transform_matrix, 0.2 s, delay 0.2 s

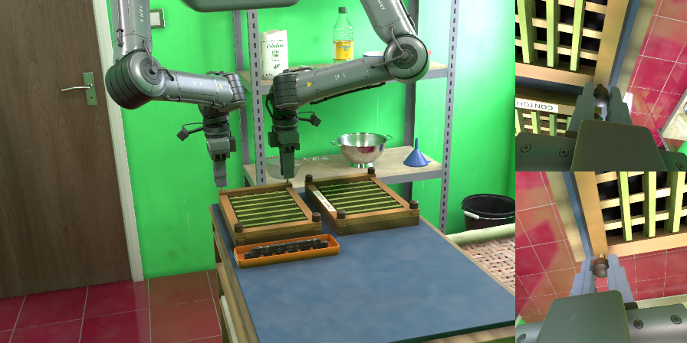R 7 -84 88, 0 0 -100, 100 -1 0, 19. L 9 98 87, 0 0 -100, -100 0 0, 19. Base. Camera 1414 -254 594, -93 18 -33, 21 98 -5
right matrix: 0.007 1.000 0.000 0.007 1.000 -0.007 -0.001 -0.084 -0.001 0.000 -1.000 0.088; gripper: 0.019
left matrix: -0.004 -1.000 0.000 0.009 -1.000 0.004 0.000 0.098 0.000 0.000 -1.000 0.087; gripper: 0.019
base: 0.000 0.000 0.000

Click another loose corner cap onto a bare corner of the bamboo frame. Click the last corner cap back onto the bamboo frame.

right matrix: 0.007 1.000 0.000 0.008 1.000 -0.007 -0.002 -0.083 -0.001 0.000 -1.000 0.076; gripper: 0.000
left matrix: -0.004 -1.000 0.000 0.010 -1.000 0.004 0.000 0.098 0.000 0.000 -1.000 0.076; gripper: 0.000
